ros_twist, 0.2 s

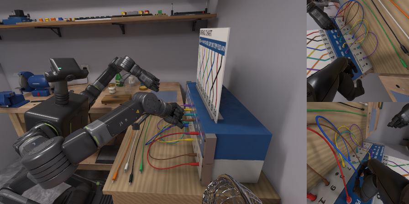R 678 -119 146, 81 -9 -59, -2 98 -19, 1, tips 18 35 106, 20 57 108, 6 45 63, -10 44 55, -22 42 51. L 541 228 195, 56 61 -56, -55 78 31, 12, tips 18 -28 106, 18 -66 108, 6 -43 75, -10 -40 66, -21 -39 60. Base. Camera 612 -694 513, -9 91 -41, 100 8 -4

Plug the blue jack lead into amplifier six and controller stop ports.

right_twist: {linear: {x: 0.024, y: 0.001, z: -0.015}, angular: {x: 0.08, y: -0.01, z: -0.01}}
right_gripper: {position: 0.000}
right_thumb: {thumb_x: 0.000, thumb_y: 0.000, thumb_z: 0.000}
right_index: {index_x: 0.000, index_y: 0.000, index_z: 0.000}
right_middle: {middle_x: 0.000, middle_y: 0.000, middle_z: 0.000}
right_ring: {ring_x: 0.000, ring_y: 0.000, ring_z: 0.000}
right_little: {little_x: 0.000, little_y: 0.000, little_z: 0.000}
left_twist: {linear: {x: 0.000, y: 0.000, z: 0.002}, angular: {x: 0.00, y: 0.00, z: 0.00}}
left_gripper: {position: 0.012}
left_thumb: {thumb_x: 0.000, thumb_y: 0.000, thumb_z: 0.000}
left_index: {index_x: 0.000, index_y: 0.000, index_z: 0.000}
left_middle: {middle_x: 0.000, middle_y: 0.000, middle_z: 0.000}
left_ring: {ring_x: 0.000, ring_y: 0.000, ring_z: 0.000}
left_little: {little_x: 0.000, little_y: 0.000, little_z: 0.000}
cmd_vel: {linear: {x: 0.000, y: 0.000}, angular: {z: 0.00}}
